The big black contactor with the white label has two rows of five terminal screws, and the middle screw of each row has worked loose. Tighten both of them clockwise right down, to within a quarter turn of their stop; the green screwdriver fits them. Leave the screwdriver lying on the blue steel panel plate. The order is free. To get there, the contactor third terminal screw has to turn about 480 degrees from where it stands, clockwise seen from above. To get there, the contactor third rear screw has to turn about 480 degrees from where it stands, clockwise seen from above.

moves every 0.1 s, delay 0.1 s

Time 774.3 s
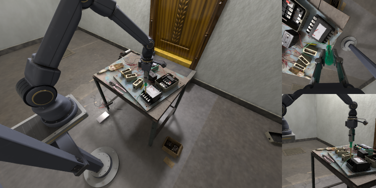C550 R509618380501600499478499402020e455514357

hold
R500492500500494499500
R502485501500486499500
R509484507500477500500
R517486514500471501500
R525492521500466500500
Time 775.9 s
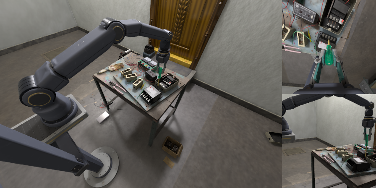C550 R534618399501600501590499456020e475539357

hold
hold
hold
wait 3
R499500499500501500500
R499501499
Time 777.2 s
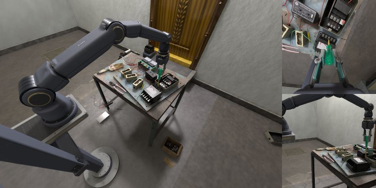C550 R533620399502600501591499459020e475539357

hold
R500501500
R500502500
R500503500
R500504500
R500504499
R500503499
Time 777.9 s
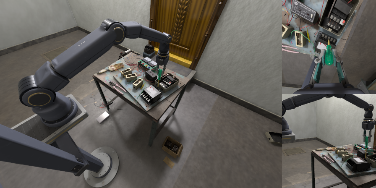C550 R533621399502600501591499459020e475540357

R500502500
R500502500500501500500
hold
hold
R500502500500509500500
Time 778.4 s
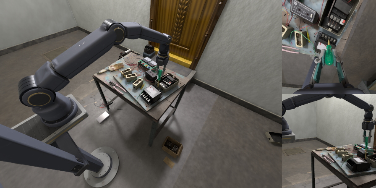C550 R533622399502600501591499458020e475540357

R500502500500519500500
R500502500500528500500
R500502500500535500500
R500502500500542500500
R499502500500546500500
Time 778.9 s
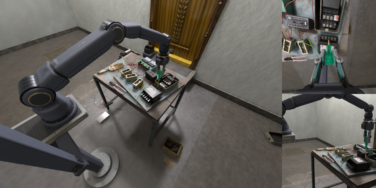C550 R534622399502600501568499426020e474541359

R499502500500548500500
R499502500500549500500
R500502500500548500500
R500502500500548500500
R499502500500548500500
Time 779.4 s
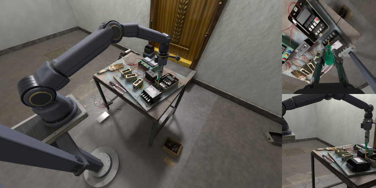C550 R533622399502600499486499401020e472542362

R499502500500549500500
R500502500500549501500
R499502500500547501500e497509507
R499502500499543500500
R499502500499538500500
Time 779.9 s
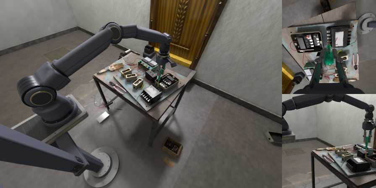C550 R534622399500600499414499450020e471545365

R499502500500530500500
R499502500500522501500
R499502500500512501500
hold
hold
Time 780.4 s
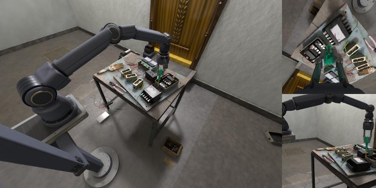C550 R534622399500600498400500496020e470546366

R500499500500495500500
R500495500500490500500
R500490500500487500500
R500489500500483500500
R500493500499474500500
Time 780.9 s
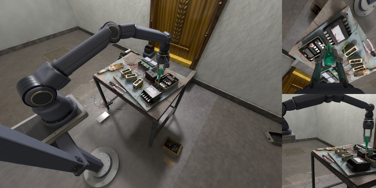C550 R533620399500600498401500484020e470545366

R500497500500464501500
R500499500500455501500
R500500501500450500500
R500500501500449500500
R500500500500449500500
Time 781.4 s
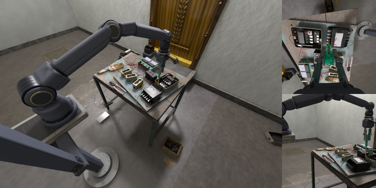C550 R533618399501600498436499423020e471542364

R500500499500448500500
R500500500500448500500
R500500500500448500500
R500500500500448500500
R500499500500449500500
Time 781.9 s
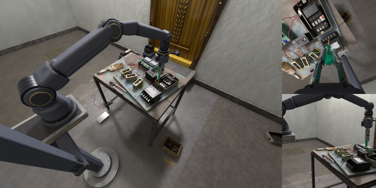C550 R533618399502600500529499404020e472540361

R500499500500449500500
R500500500500448500500
R500500500500449500500
R500500500500455500500
R500500500500462500500
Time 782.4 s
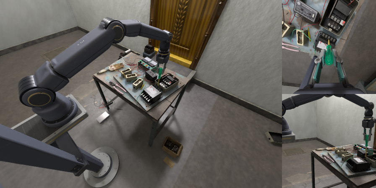C550 R533618399502600501595499470020e475539357

R500501500500472500500
R500502500500481500500
R500502500500490500500
hold
hold
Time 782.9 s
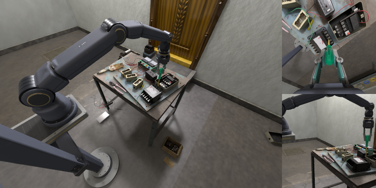C550 R534619399501600502599499517020e477539355

hold
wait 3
R500502500
R499504500
R499504500
R500503501
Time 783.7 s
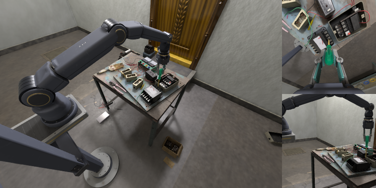C550 R533620399501600502599499517020e477539355

R500502500
R500501500
hold
hold
R500501500
R500502499
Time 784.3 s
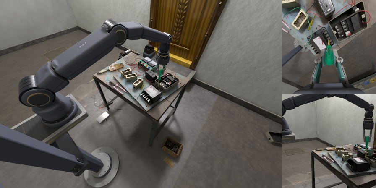C550 R533621399501600502599499517020e477540355

R500503499
R500504500
R500503500
R500501500
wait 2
R500502500500509500500
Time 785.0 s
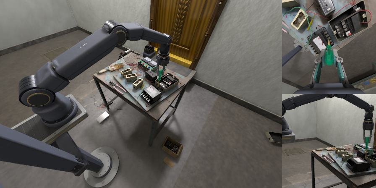C550 R533622399501600502599499517020e477541355

R500502500500520500500
R500502500500529500500
R500502500500537500500
R500502500500543500500
R500502500500547500500
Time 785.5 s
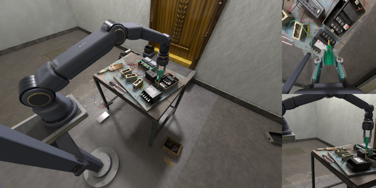C550 R534622399501600502597499476020e476540357

R499502500500549500500
R499502500500550500500
R500502500500550500500
R500502500500549500500
R500502500500549500500
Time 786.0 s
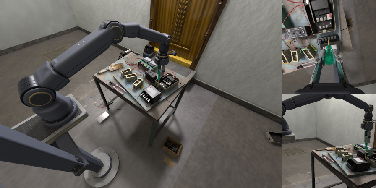C550 R534622399502600500541499409020e473541360

R499502500500550500500
R499502500500550500500
R499502500500548500500
R500502500500544501500
R500502500500539501500
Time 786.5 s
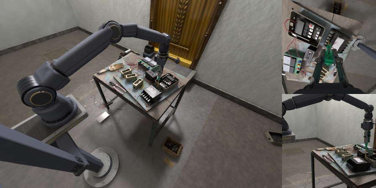C550 R533622399502600499452500412020e471543363

R499502500500530500500
R499502500500522500500
R500502500500513500500
hold
hold
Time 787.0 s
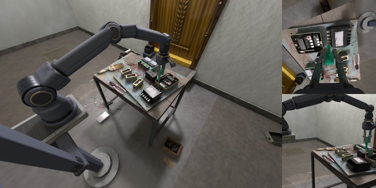C550 R533622399501600498416500446020e471544364

R500499500500495500500
R500495501500490500500
R500490501500487500500e498498501
R500488501500483500500
R500492500500473500500
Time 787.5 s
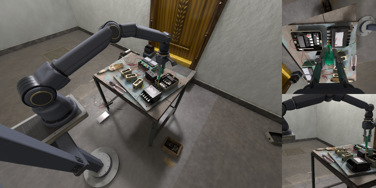C550 R533620399501600498423499436020e470544365

R500497500500463500500
R500500500500456500500
R500500500500451500500
R500500500500449500500
R500500500500448500500
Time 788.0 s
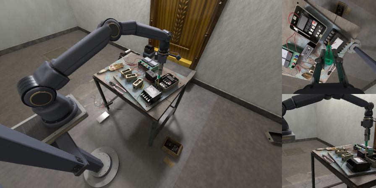C550 R533618399502600499484500401020e471541362

R500500500500448500500
R500500500500448500500
R500500500500448500500
R500499500500448500500
R500499500500449500500
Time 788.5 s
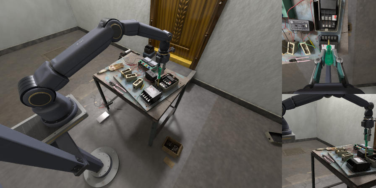C550 R533618399502600501574500432020e473539359

R500500500500449500500
R500500500500448500500
R500500500500449500500
R500500500500455500500
R500500500500462500500
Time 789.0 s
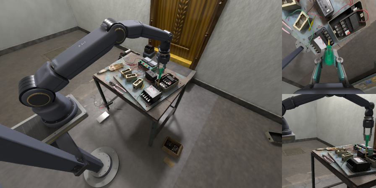C550 R533618399500600502597500523020e477539355

R500501500500472499500
R500503500500482500500
R500502500500491500500
R500501500500497500500
hold
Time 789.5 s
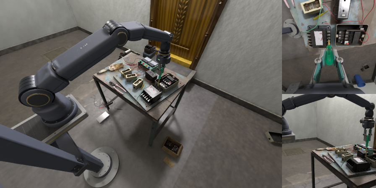C550 R533619399499600502577499564020e478540353

hold
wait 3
R500502499
R501503499
R501504499
R500503500
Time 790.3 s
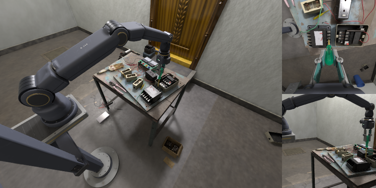C550 R533620399499600502576499565020e478541353

R500502500
hold
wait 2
R500500500
R500501500
R500504500
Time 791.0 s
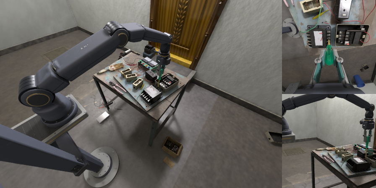C550 R534621399499600502576499565020e478541353

R500505500
hold
hold
R500501500500510500500
R500502500500520500500
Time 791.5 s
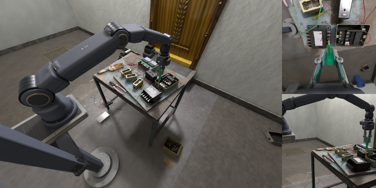C550 R534622399499600502576499565020e479542354

R499502500500529500500
R499502501500537500500
R500502501500543500500
R500502500500547500500
R500502500500550500500
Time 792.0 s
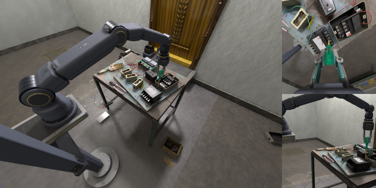C550 R534622399501600502599499511020e477541356

R500502500500550500500
R499502500500550500500
R499502500500550500500
R499502501500550500500
R500502501500550500500
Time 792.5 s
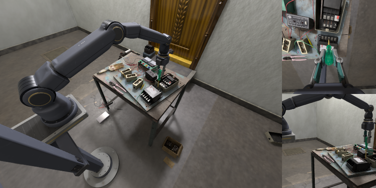C550 R534622399502600501568499427020e474541359

R500502500500549500500
R500502500500548500500
R499502500500544500500
R499501501500537500500
R499501501500530500500
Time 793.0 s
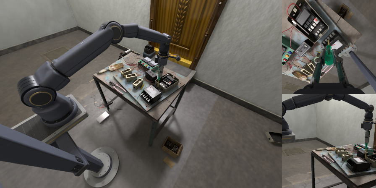C550 R534622399502600499485499401020e472542362

R500501500500524500500
R500501500500519500500
R500501500500514500500
R500501500500507500500
R500501500
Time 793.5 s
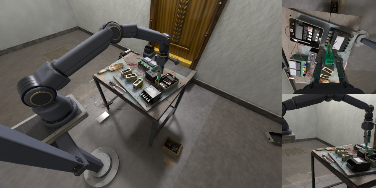C550 R534622399501600498445499416020e471544364

hold
hold
R500498501500495500500
R500495501500491500500
R500490500500490500500
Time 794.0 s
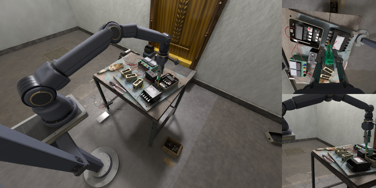C550 R533622399501600498448499415020e471544364

R500488499500492500500
R500491500
R500495500
hold
R500499500
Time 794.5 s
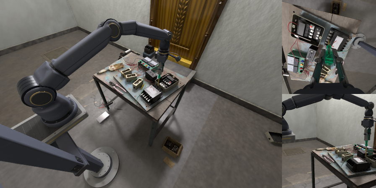C550 R534618399502600498455499411020e471541363

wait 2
R501490499501501501500
R499482499502503503500
R486481505504505505500e493485500
R470486512505507506500
R459492518505508506500
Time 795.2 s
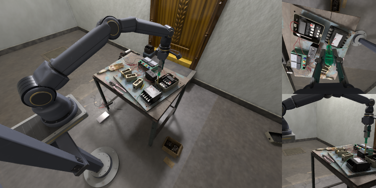C550 R531612400497600502452500413020e470538362

R453498521505508506500
R451501521505508506500
R451502521505508507500
R451502521504508507500
R452502520504507506500
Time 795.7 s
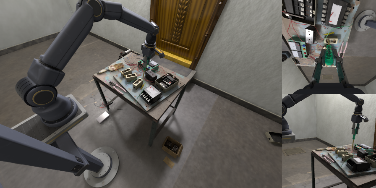C550 R506610411487598513438502421020e457524364

R452502520505507506500
R451503520505507506500
R451503520505507506500
R452504520505507506500
R457506518504507505500
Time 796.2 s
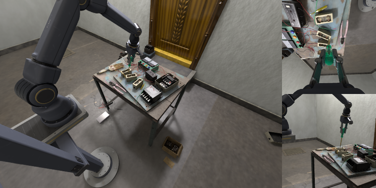C550 R479612422479595524428502431020e446517365

R463510515503506504500
R470516513503504504500
R478523512502503503500
R486528510
R492531507
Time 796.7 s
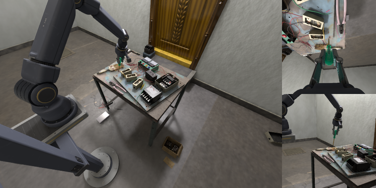C550 R461620430475592531421500439020e441517368

R497532504
R500531500
R508525490
R516521481
R520527475
